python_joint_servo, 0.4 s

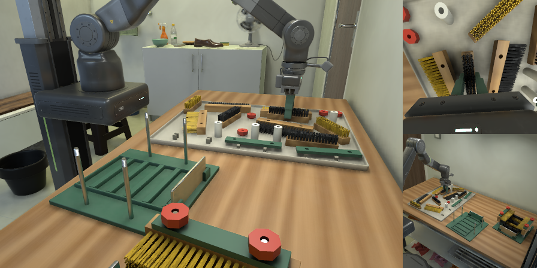R joints -10 62 63 0 55 14, 686 40 38, 0 0 -100, -7 -100 0, 23. Torso joints 434. Base. Camera 693 -799 301, -30 88 -38, 95 32 -1
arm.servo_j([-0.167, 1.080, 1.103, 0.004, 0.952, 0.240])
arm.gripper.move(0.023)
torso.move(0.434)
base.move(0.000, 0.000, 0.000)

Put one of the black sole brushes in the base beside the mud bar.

arm.servo_j([-0.131, 0.981, 1.143, 0.003, 1.012, 0.288])
arm.gripper.move(0.013)
